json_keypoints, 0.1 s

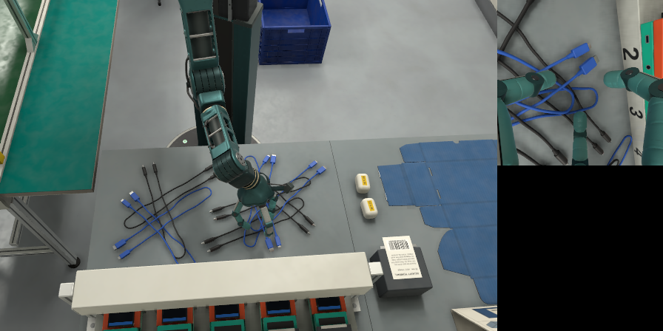R 442 348 44, 39 36 -85, 90 -34 26, 63, tips 0 -40 147, 34 20 147, -35 20 147. Base. Camera 887 429 1086, -50 -15 -85, -35 94 4
{"arm": {"points": [395.7, 304.4, 145.3, 404.4, 362.3, 32.6, 479.5, 334.1, 54.6], "thumb": [0.0, -40.3, 147.1], "index": [34.2, 19.7, 146.6], "middle": [-34.6, 20.0, 147.2]}, "base": [0.0, 0.0, 0.000]}

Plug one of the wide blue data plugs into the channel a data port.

{"arm": {"points": [404.2, 313.7, 147.6, 406.2, 377.8, 37.9, 482.9, 348.8, 54.2], "thumb": [0.0, -40.4, 147.1], "index": [34.4, 20.0, 146.7], "middle": [-34.8, 20.2, 147.2]}, "base": [0.0, 0.0, 0.001]}
